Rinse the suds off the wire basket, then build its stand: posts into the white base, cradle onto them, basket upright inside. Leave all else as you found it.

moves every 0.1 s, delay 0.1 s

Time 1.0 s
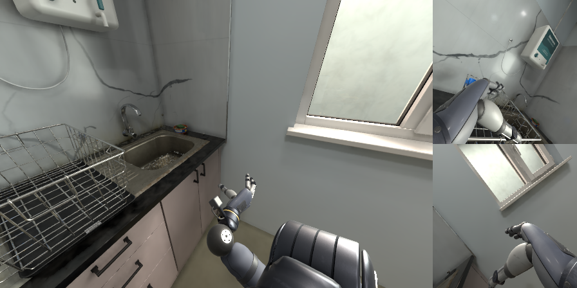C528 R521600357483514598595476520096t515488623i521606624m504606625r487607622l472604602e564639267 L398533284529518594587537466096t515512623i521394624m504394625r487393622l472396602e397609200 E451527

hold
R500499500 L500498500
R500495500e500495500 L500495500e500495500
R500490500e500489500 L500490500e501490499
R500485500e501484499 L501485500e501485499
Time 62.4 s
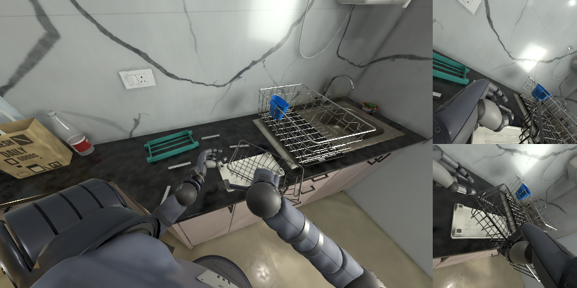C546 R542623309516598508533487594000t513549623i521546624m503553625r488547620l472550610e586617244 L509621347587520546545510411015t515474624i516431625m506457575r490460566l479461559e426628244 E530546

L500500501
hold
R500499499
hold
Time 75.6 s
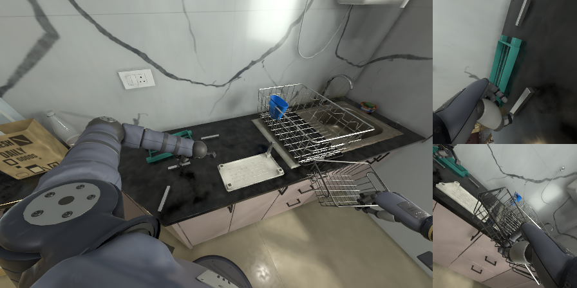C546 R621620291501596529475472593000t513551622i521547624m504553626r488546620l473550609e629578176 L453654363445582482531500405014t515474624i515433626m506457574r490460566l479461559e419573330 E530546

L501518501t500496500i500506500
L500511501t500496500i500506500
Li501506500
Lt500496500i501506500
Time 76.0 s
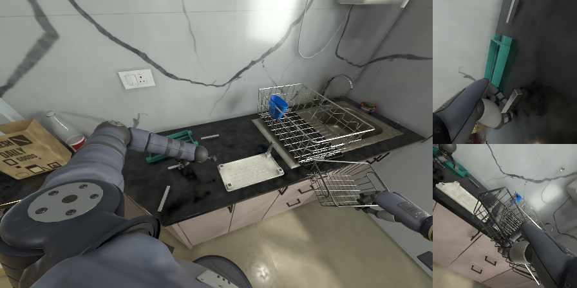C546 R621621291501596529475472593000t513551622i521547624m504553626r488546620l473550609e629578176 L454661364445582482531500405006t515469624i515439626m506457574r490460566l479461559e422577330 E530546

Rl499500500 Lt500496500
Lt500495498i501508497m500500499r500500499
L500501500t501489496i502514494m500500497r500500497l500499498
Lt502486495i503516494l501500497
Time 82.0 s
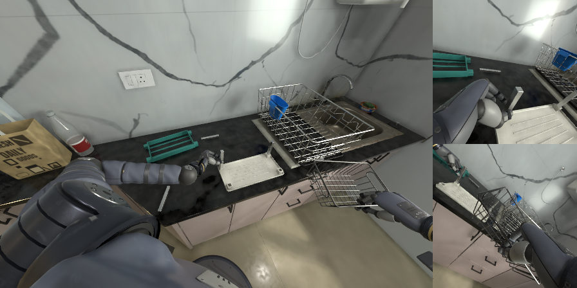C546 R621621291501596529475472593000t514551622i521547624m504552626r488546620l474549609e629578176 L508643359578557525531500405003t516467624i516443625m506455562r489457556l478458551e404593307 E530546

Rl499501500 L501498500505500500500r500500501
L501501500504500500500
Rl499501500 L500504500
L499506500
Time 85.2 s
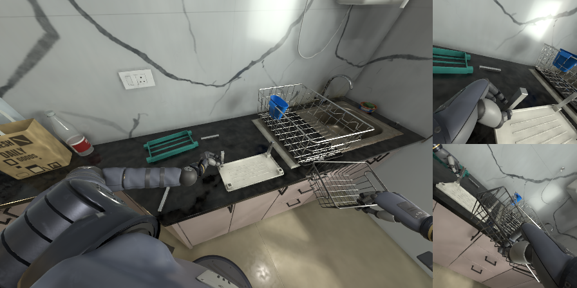C546 R621621291501596529475472593000t514551622i521547624m504552626r488547620l473552609e629578176 L509645359580554525531498405002t515466624i516443625m507455562r490457556l478458551e404599303 E530546

L500496499t501493498m500500501
L500496499l501501501
L500497499
hold
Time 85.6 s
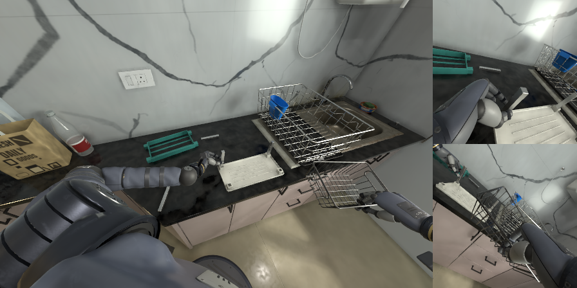C546 R621621291501596529475472593000t513551622i521547624m504552626r488547620l473552609e629578176 L509644359580554525531498405003t515467624i516442626m507455563r490457556l478458551e404598303 E530546

hold
hold
hold
hold
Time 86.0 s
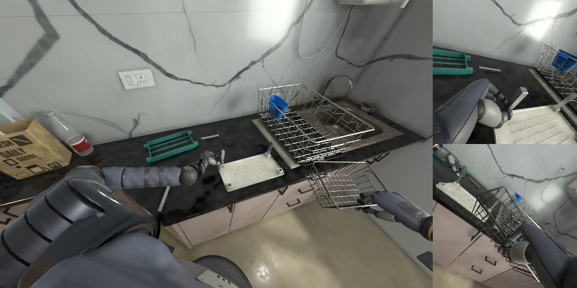C546 R621621291501596529475472593000t513551622i521547624m504552626r488547620l473552609e629578176 L509644359580554525531498405003t515467624i516442626m507455563r490457556l478459551e403598303 E530546

L499500499
hold
hold
hold
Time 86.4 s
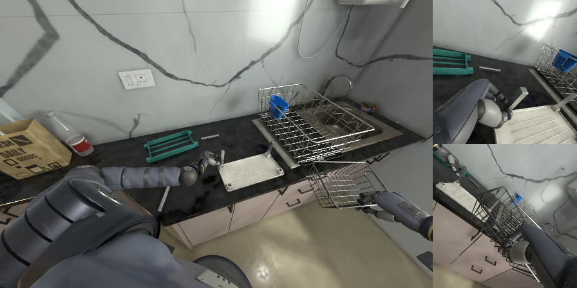C546 R621621291501596529475472593000t514551622i521547624m504552626r488547620l473552609e629578176 L509644358580554525531498405003t515467624i516442626m507455563r490457556l478459551e403598303 E530546

L500501499
L500501498
L501502498
L501504499
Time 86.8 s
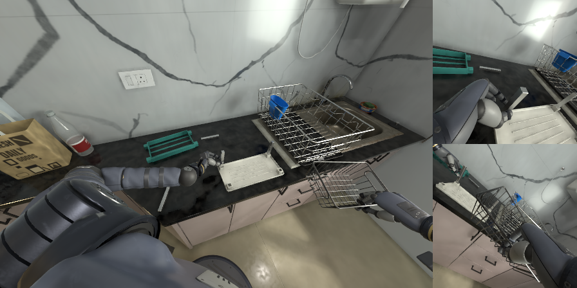C546 R621621291501596529475472593000t514551622i521547624m504552626r488547620l473552609e629578176 L509644358580554525531498405003t515467624i516442626m507455563r490457556l478459551e403598303 E530546

L500505500
L499505500e501506495
L500506499e501507493
L500506499499500500500e501506495
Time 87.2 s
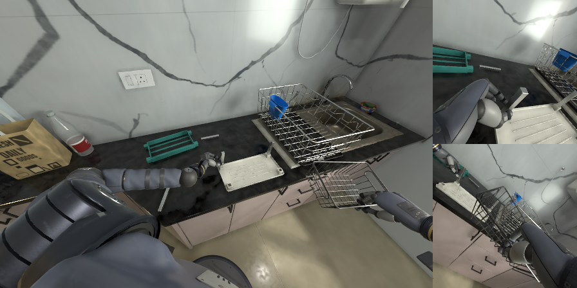C546 R621621291501596529475472593000t514551622i521547624m504552626r488547620l473552609e629578176 L509646358580554525531498405003t515467624i516442626m507455563r490457556l478459551e404600301 E530546

L499505500498500499500e501504496
L499507500e501504496
L499506501499500499500e501504496
L500505500498500499500e501504496
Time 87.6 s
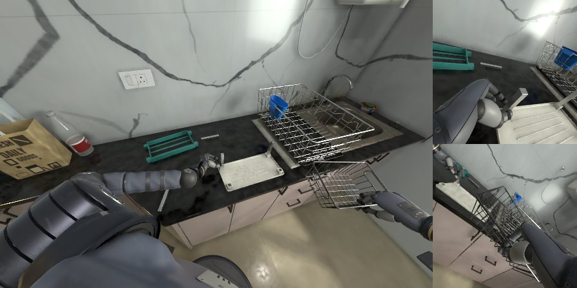C546 R621621291501596529475472593000t514551622i521547624m504552626r488547620l473552609e629578176 L509649358581554524531496405003t515467624i516442626m507455563r490457556l478459551e404602299 E530546

L500506500498500499500
L499506500499500499500
L499505500499500499500i501508497
Lr500501500
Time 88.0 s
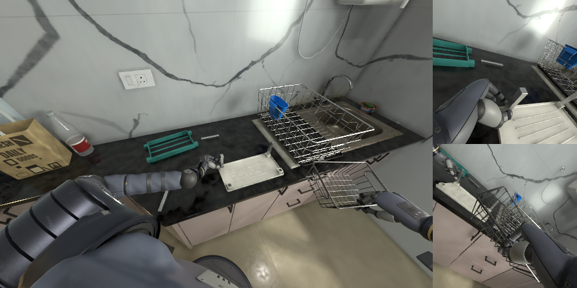C546 R621621291501596529475472593000t514551622i521547624m504552626r488547620l473552609e629578176 L508651358582553523531493405003t515467624i516442626m507455563r490457556l478459551e405604298 E530546

Lt500492498i502510497
Lt500490497i502511496
Lt500488496i502513495r500499499l500499499
Lt500493498i501507498
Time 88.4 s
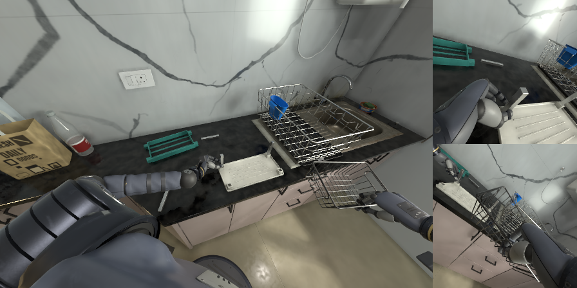C546 R621621291501596529475472593000t514551622i521547624m504552626r488547620l473552609e629578176 L508652359582552523531493405003t516467624i516442626m507455563r490457556l478459552e405604298 E530546

L500502499t500499500i500501500r500501500l500500501e501505495
Lt500501500i500498500r500501501l500501501e501506494
Lt500503500i500497500
L495497499t500504500i500497500e496499496
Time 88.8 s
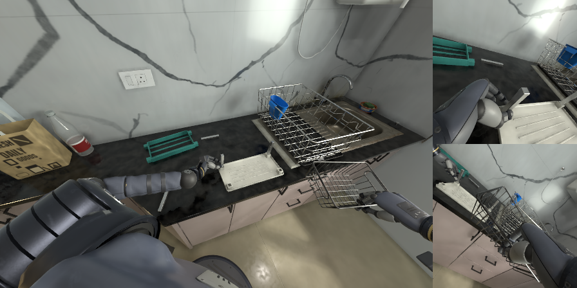C546 R621621291501596529475472593000t513551622i521547624m504552626r488547620l473552609e629578176 L508652358582553523531493405005t516468624i516441626m507455563r490458556l478459552e405605296 E530546

L485490497t500506500i499492500m500500502r500500502l501500501e487491493
L479487502500499505500t499504500r500501504l500500503e485485497
L481489518500498514500m500503505l501500503e495483514
L486493535500498519500m500501504r500503504l500501503
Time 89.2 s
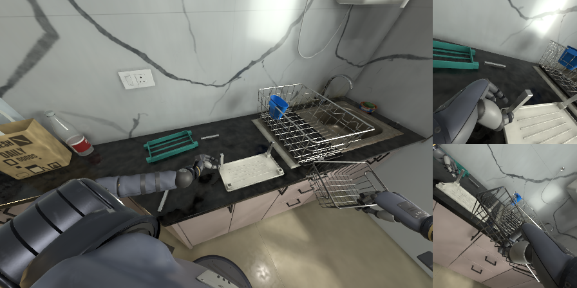C546 R621621291501596529475472593000t513551622i521547624m504552626r488547620l473552609e629578176 L503649358580555523532494406014t516473624i515434626m507455565r490458559l478459553e401602295 E530546

L490496546498498519500r500502504
L492496550497499516500m500500502l501502503
L491495551498500511500m500500502r500500502l501501503
L490496550498500507500m500500502r500500502
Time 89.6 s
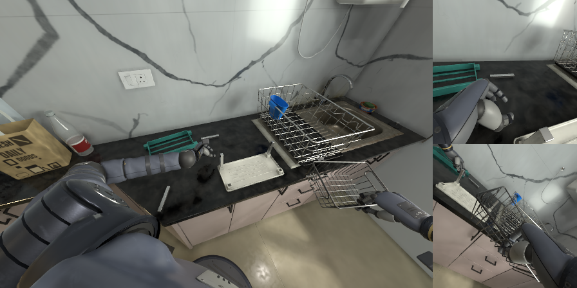C546 R621621291501596529475472593000t513551622i521547624m504552626r488547620l473552609e629578176 L497647377562575524535501406015t515474624i515432626m507457569r490461564l478461556e405596306 E530546

L490496550498501505500m500500502l500500502
L491496551498501504500m500500502r500499501
L491496551499501503500m500500502e520492521
L492498549499501501500m499500502
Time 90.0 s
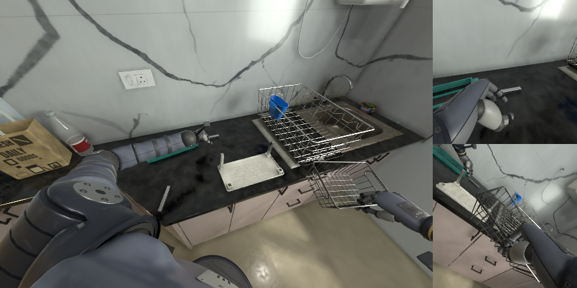C546 R621621291501596529475472593000t513551622i521547624m504552626r488547620l473552609e629578176 L493646399555581520534500406014t515474624i515432626m507457571r490460566l478461559e413594316 E530546

L493502545499501501500m499500502
L496510534500501501500m500499502
L500520518
L502521505
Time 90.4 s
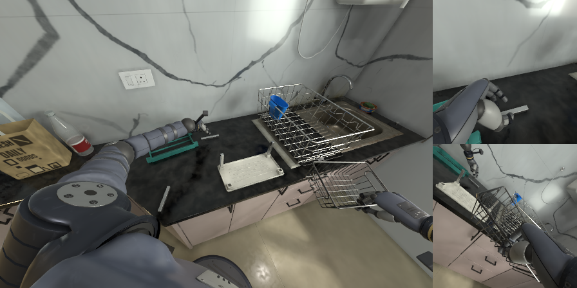C546 R621621291501596529475472593000t514551622i521547624m504552626r488547620l473552609e629578176 L490648419554582518532499405015t515474624i515432626m506457574r490460566l478461560e423592323 E530546

L501512499500500500500
L500503499
hold
hold
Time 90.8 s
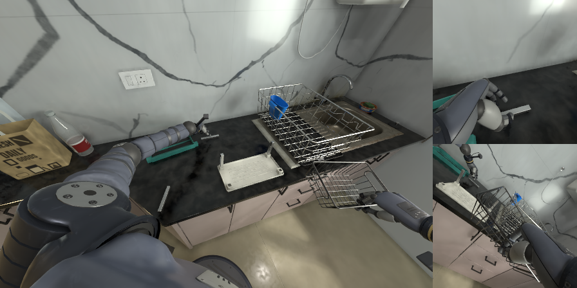C546 R621621291501596529475472593000t514551622i521547624m504552626r488547620l473552609e629578176 L490653420554582518532499405015t515474624i515432626m507456574r490460566l478461560e427594324 E530546

hold
L501508500500501500500
L502515499501502500500t500497500i500505499
L502518499501503500500t500496501i500506500
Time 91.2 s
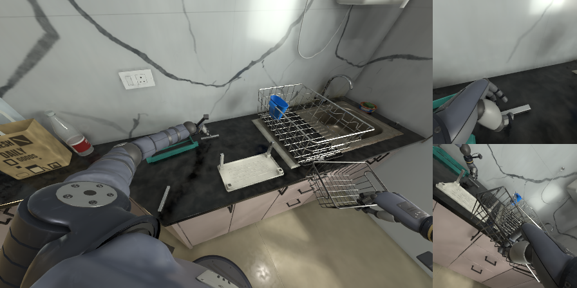C546 R621621291501596529475472593000t514551622i521547624m504552626r488547620l473552609e629578176 L491655420554582517531499405015t515474624i515432626m507456574r490460566l478461560e427595324 E530546

L502517499t500496500
L502510500500501500500t500496500i501505500
L500503500t500495500i501506500
Li501506500
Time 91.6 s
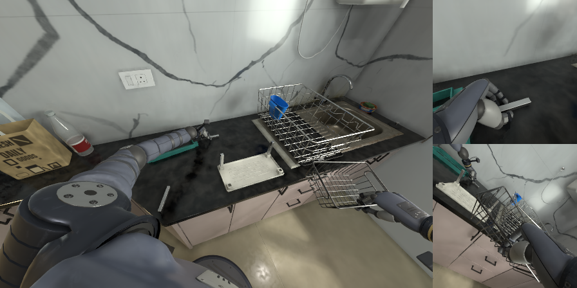C546 R621621291501596529475472593000t514551622i521547624m504552626r488547620l473552609e629578176 L492661420555582516528500404007t515470624i516438626m507456575r490460566l478461560e431597323 E530546

Lt499495500i500506500
Lt500496498i500505498m500500499
L500501500t501489496i502511495m500500497r500500498l501499498
Lt502483494i503516493r500500497
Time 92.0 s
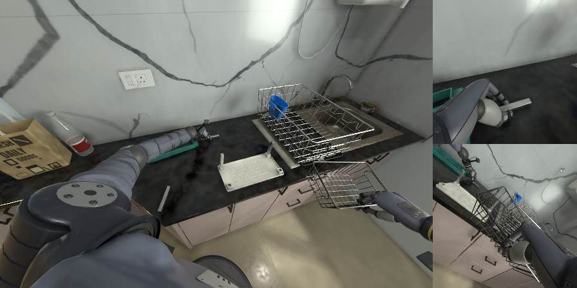C546 R621621291501596529475472593000t514551622i521547624m504552626r488547620l473552609e629578176 L492661420555582516528500404003t515467625i516442626m507456574r490460566l478461560e431597324 E530546

L500498499t502483494m500500497r500500497l501500497
L501486499500501500500t502483494m500500497r500500497l500500498
L504474498500503501500i503516494m500500497r500500497l500500498
L518474492500512506500m500500497r500500497l500500498
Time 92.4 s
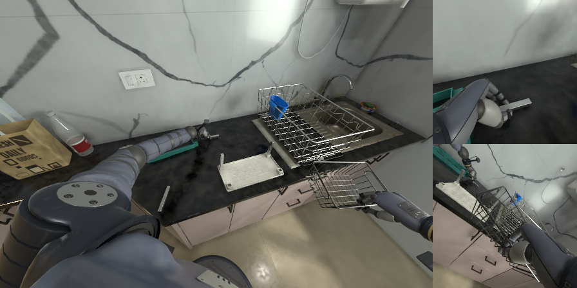C546 R621621291501596529475472593000t514551622i521547624m504552626r488547620l473552609e629578176 L492659419555582516528500404002t515466624i516443625m507456570r490460562l479461557e429597324 E530546

L534482484500523512500m500500497r500500497l501499498e504481513
L543488480501529514500e512482515
L545491478501531514500m500500497r500499497l500499498
L544492477502532514500
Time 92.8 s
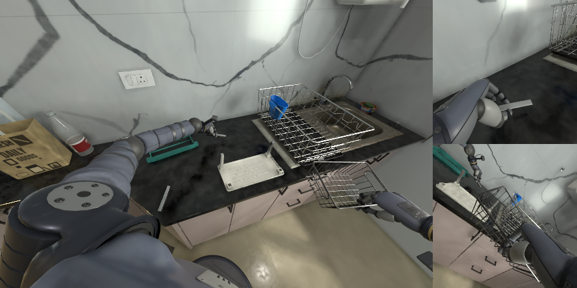C546 R621621291501596529475472593000t514551622i521547624m504552626r488547620l473552609e629578176 L504651413545589502498503400001t515465624i518442626m507456567r490460559l479460554e431589328 E530546

L543491477504532512500m500500497l500500498
L541491477506533509500
L539492476507534508500m500499498r499499499l500499499
L538492476509533506500
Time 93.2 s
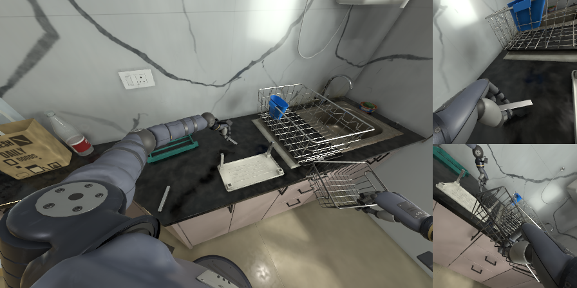C546 R621621291501596529475472593000t514551622i521547624m504552626r488547620l473552609e629578176 L521648404527596490456503410001t515465624i518442626m507456564r490459557l479459552e440586333 E530546

L537492476510533504500
L534492476511533503500t503485495r500498499
L533492476512533502500e519499502
L532492475513532500500e517500501
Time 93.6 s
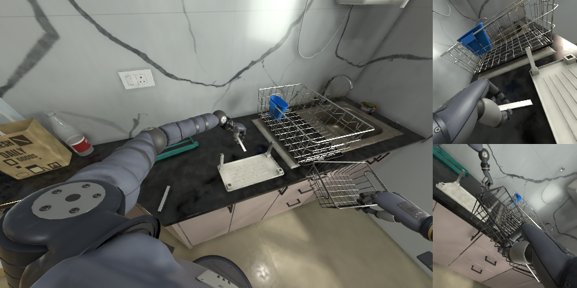C546 R621621291501596529475472593000t514551622i521547624m504552626r488547620l473552609e629578176 L539644392513599495414508449002t515465624i518442626m507455563r490458556l478458551e450586334 E530546

L530492475514532498500e515504499
L529492475516531496500e514506498
L528493475517531495500
L526493476517530494500
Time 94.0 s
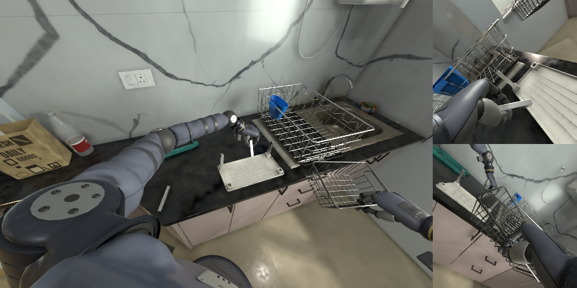C546 R621621291501596529475472593000t514551622i521547624m504552626r488547620l473552609e629578176 L553641381516598510401516498002t516466624i518442626m507455563r490457556l478458551e457588334 E530546

L526494475517529493500
L525493475518528492500
L524493476519528491500
L523493475520527490500
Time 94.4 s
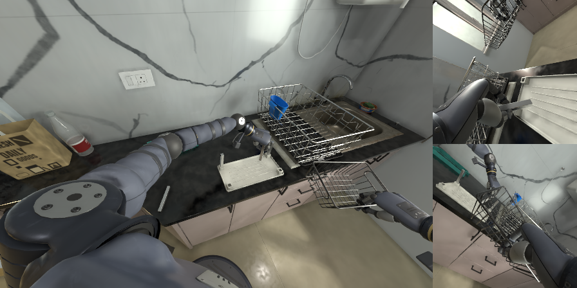C546 R621621291501596529475472593000t514551622i521547624m504552626r488547620l473552609e629578176 L565638371534591524413520546002t516466624i518442626m507455563r490457556l478458551e462592332 E530546

L523492475520526488500
L521492475520526487500e510508495
L521493476520525487500t503484495e512506495
L520497478518523488500
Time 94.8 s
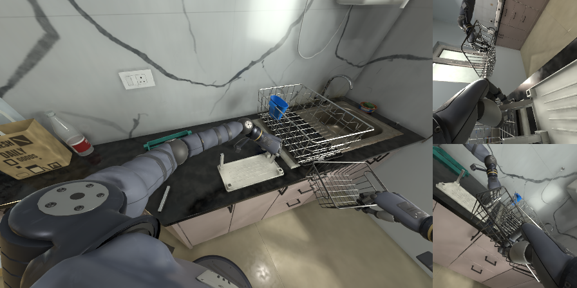C546 R621621291501596529475472593000t514551622i521547624m504552626r488547620l473552609e629578176 L576634360560574531443513581002t516466624i518442626m507455563r490457556l478458551e467596329 E530546

L517504481515520489500
L509515489509512493500
L503522497
L500516500
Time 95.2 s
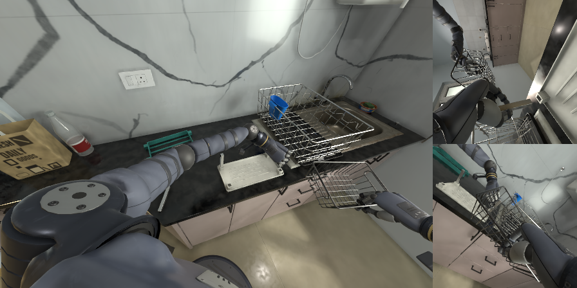C546 R621621291501596529475472593000t514551622i521547624m504552626r488547620l473552609e629578176 L584635352578557525469500595002t516466624i518442626m507455563r490457556l478458551e473599326 E530546

hold
hold
hold
hold
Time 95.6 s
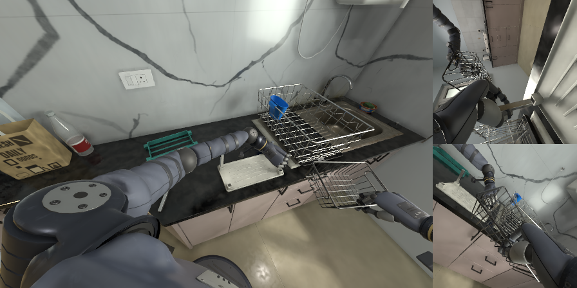C546 R621621291501596529475472593000t514551622i521547624m504552626r488547620l473552609e629578176 L584639352578557525469500595002t516466624i518442626m507455563r490457556l478458551e474601324 E530546

hold
L499499501t504484494
hold
hold
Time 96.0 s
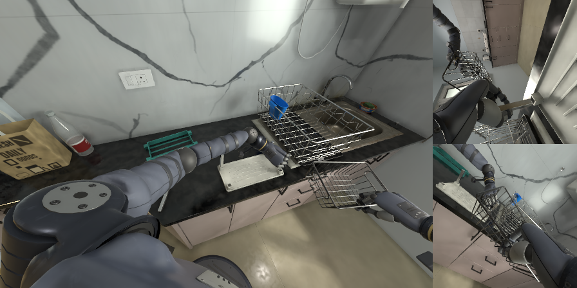C546 R621621291501596529475472593000t513551622i521547624m504552626r488547620l473552609e629578176 L584639352578557525469500595002t517466624i518442626m507455563r490457556l478458551e474601324 E530546

hold
L500501499
L501502498499500500500
L501504498499500499500t501485495i501517493
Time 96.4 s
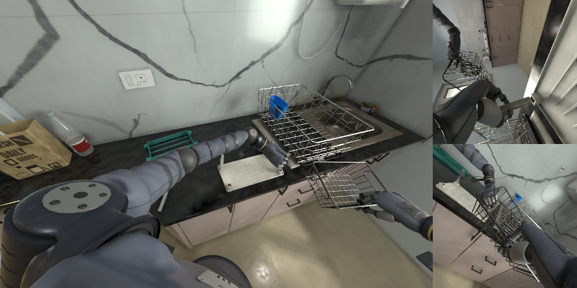C546 R621621291501596529475472593000t513551622i521547624m504552626r488547620l473552609e629578176 L584639352578557525469500595002t518465624i518442626m507455563r490457556l478458551e474601324 E530546

L500504499
L500505499
L500505500
L499506500
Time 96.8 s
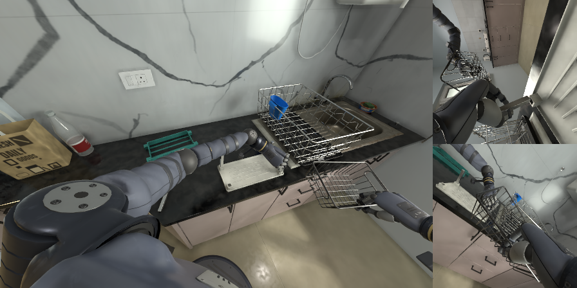C546 R621621291501596529475472593000t513551622i521547624m504552626r488547620l473552609e629578176 L585641352578557525469501595002t518466624i516442625m507455562r490457556l478458551e475602324 E530546

L499507500499500500500
L500500500500500500500
hold
hold
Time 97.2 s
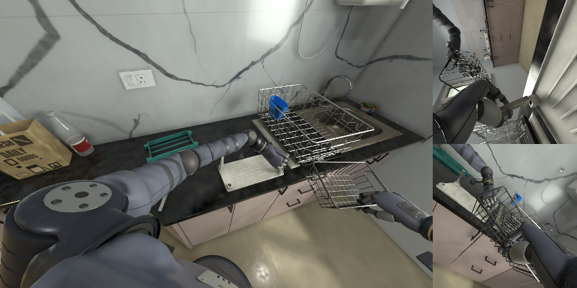C546 R621621291501596529475472593000t513551622i521547624m504552626r488547620l473552609e629578176 L585642352579556525469502595002t518466624i516442625m507455562r490457556l478458551e476602324 E530546

Lt500484495
hold
hold
L500500499
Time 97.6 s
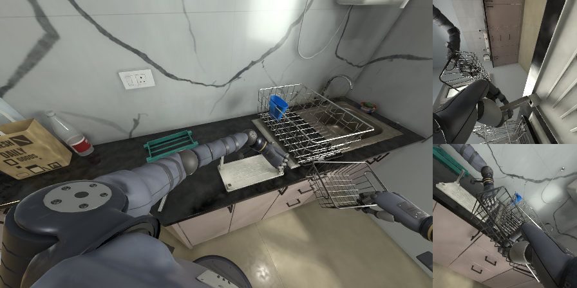C546 R621621291501596529475472593000t513551622i521547624m504552626r488547620l473552609e629578176 L585641352579556525469501595002t518466624i516442625m507455562r490457556l478458551e475602323 E530546

L500498499500500501500
L500496500
L500495500
L500495500
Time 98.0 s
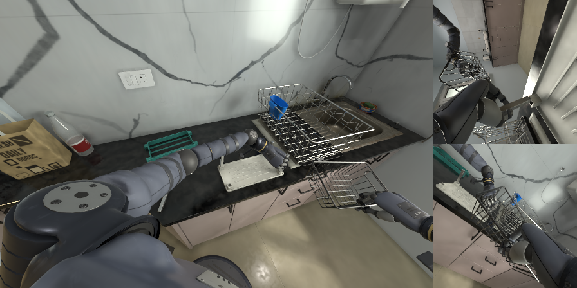C546 R621621291501596529475472593000t513551622i521547624m504552626r488547620l473552609e629578176 L585641352578557525469501595002t517466624i516442625m507455562r490457556l478458551e475602324 E530546

Lt499484494
hold
hold
L499500501
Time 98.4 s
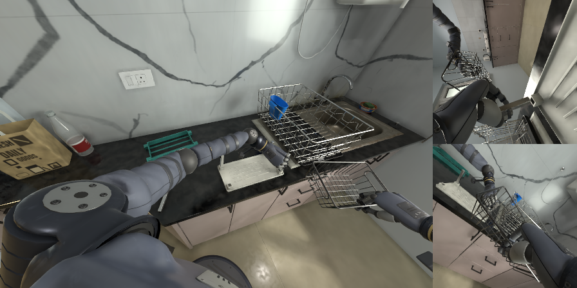C546 R621621291501596529475472593000t513551622i521547624m504552626r488547620l473552609e629578176 L585640352578557525469501595002t516466624i516442625m507455562r490457556l478458551e475601324 E530546

L499500502503500500500
L500501503504500500500
L500504502
L500505500
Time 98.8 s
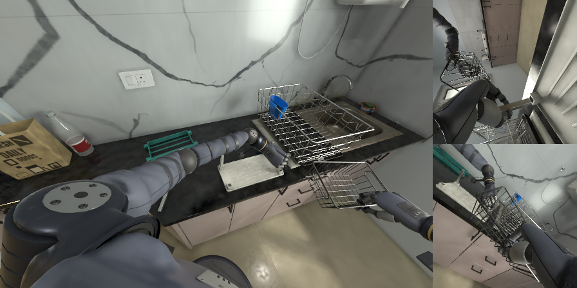C546 R621621291501596529475472593000t513551622i521547624m504552626r488547620l473552609e629578176 L585640353578556527469498595002t515466624i516442625m507455562r490457556l478458551e475601324 E530546

L500506499
L500506499501500500500
L499506499
L500499500499500500500
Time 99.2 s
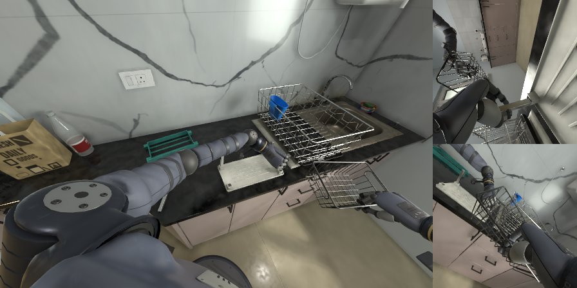C546 R621621291501596529475472593000t514551622i521547624m504552626r488547620l473552609e629578176 L585642353578556527469497595002t514466624i516442625m507455562r490457556l478458551e475602323 E530546

L500499501
hold
L500500500
Lt503484495
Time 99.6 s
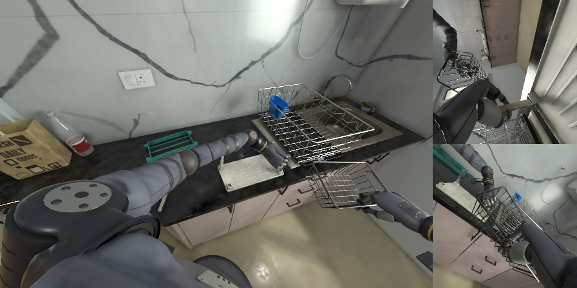C546 R621621291501596529475472593000t514551622i521547624m504552626r488547620l473552609e629578176 L585642353579556527469498595002t514466624i516442625m507455562r490457556l478458551e475602323 E530546

hold
hold
L500497500
L499495500
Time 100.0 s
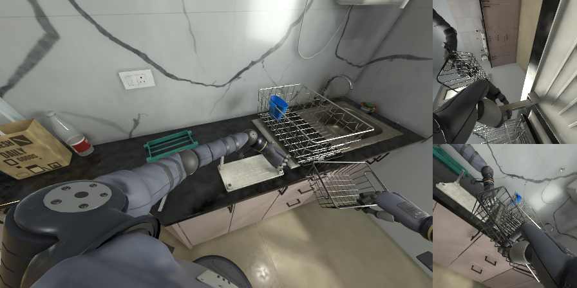C546 R621621291501596529475472593000t514551622i521547624m504552626r488547620l473552609e629578176 L585642353578556527469498595002t514466624i516443625m507455562r490457556l478458551e475602323 E530546

L499495498
L499496496
hold
L499499500
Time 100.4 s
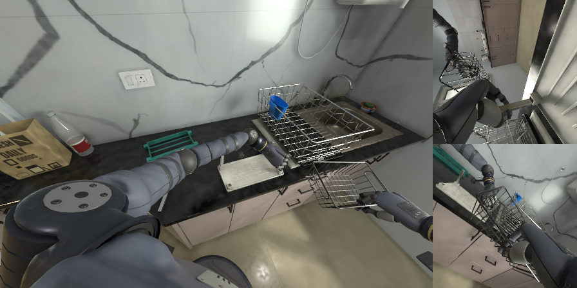C546 R621621291501596529475472593000t514551622i521547624m504552626r488547620l473552609e629578176 L585640352578556527469498595002t515466624i516443625m507455562r490457556l478458551e474602324 E530546

hold
hold
hold
hold
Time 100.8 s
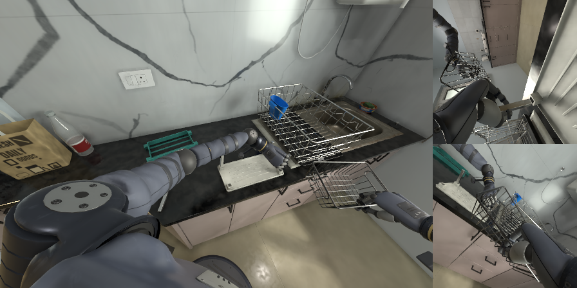C546 R621621291501596529475472593000t514551622i521547624m504552626r488547620l473552609e629578176 L584640352578556527469498595002t515466624i516443625m507455562r490457556l478458551e474602324 E530546

hold
hold
hold
hold
